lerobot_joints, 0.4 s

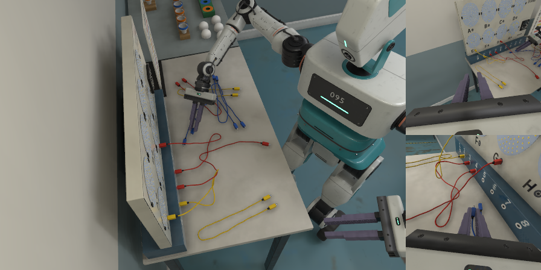R joints 82 106 -110 114 -65 23 -46, 413 -432 55, 64 34 -69, 47 -88 0, 12. L joints 141 90 -127 124 -64 44 -21, 463 227 307, 56 -66 -50, -77 -64 0, 24. Torso joints 343. Base. Camera 829 247 1087, -33 -49 -81, -76 64 -8
{"right_j1.pos": 82.0, "right_j2.pos": 106.0, "right_j3.pos": -110.1, "right_j4.pos": 113.8, "right_j5.pos": -64.9, "right_j6.pos": 23.1, "right_j7.pos": -45.9, "right_grip.pos": 9, "left_j1.pos": 141.0, "left_j2.pos": 90.0, "left_j3.pos": -126.6, "left_j4.pos": 124.5, "left_j5.pos": -63.6, "left_j6.pos": 44.2, "left_j7.pos": -20.7, "left_grip.pos": 19, "t1.pos": 343.3, "forward.pos": 0.0, "left.pos": 0.0, "turn_left.pos": 0.0}

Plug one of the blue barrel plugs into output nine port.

{"right_j1.pos": 73.1, "right_j2.pos": 114.7, "right_j3.pos": -104.5, "right_j4.pos": 123.1, "right_j5.pos": -103.3, "right_j6.pos": 14.9, "right_j7.pos": 2.9, "right_grip.pos": 0, "left_j1.pos": 141.1, "left_j2.pos": 89.9, "left_j3.pos": -126.5, "left_j4.pos": 124.5, "left_j5.pos": -63.6, "left_j6.pos": 44.3, "left_j7.pos": -20.6, "left_grip.pos": 19, "t1.pos": 342.7, "forward.pos": 0.0, "left.pos": 0.1, "turn_left.pos": 0.0}
